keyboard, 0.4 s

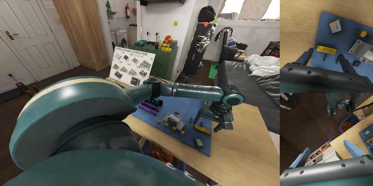R 397 201 -148, 0 100 1, -54 -1 84, 110. L 339 440 262, 0 100 0, -87 0 50, 84. Base. Head 57 40. Camera 496, 0 64 77, 100 0 0

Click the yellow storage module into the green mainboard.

L> f19
